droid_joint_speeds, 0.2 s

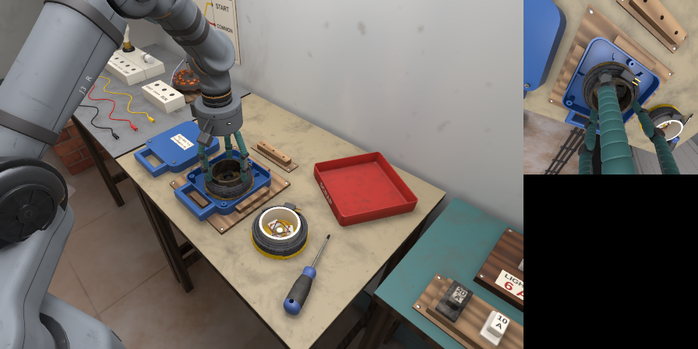R joints -32 35 50 93 -11 44 -67, 602 64 57, -1 0 -100, 80 -61 -1, 86. Torso joints 799. Base. Camera 106 -282 594, 65 33 -68, 42 -91 -4

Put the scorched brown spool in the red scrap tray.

[0.05, -0.06, -0.27, 0.02, -0.08, 0.29, -0.07, 0.40, 0.000, 0.000, 0.000, 0.00]
